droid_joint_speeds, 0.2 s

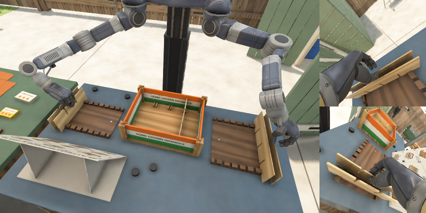R joints 49 74 -64 23 94 -102 -116, 518 -445 82, 0 1 -100, 0 100 1, 0, tips 15 40 124, 24 54 125, 7 54 125, -10 40 61, -21 40 55. L joints 61 85 -98 66 51 -85 99, 520 551 119, 0 0 -100, -1 -100 0, 13, tips 15 -33 124, 23 -60 125, 6 -61 125, -10 -40 66, -21 -39 59. Torso joints 578. Base. Camera 1024 159 749, -67 -16 -73, -24 97 1

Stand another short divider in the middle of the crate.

[0.07, 0.11, 0.08, 0.18, 0.01, -0.14, 0.18, 1.00, 0.000, 0.000, 0.000, 0.000, 0.000, 0.000, 0.000, 0.000, 0.000, 0.000, 0.000, -0.006, -0.003, -0.001, -0.007, 0.00, 0.00, 0.00, 0.00, 0.00, 0.00, 0.00, 0.86, 0.000, 0.000, 0.000, 0.000, 0.000, 0.000, 0.000, 0.000, 0.000, 0.000, 0.000, 0.000, 0.000, 0.000, 0.000, 0.000, 0.000, 0.000, 0.00]
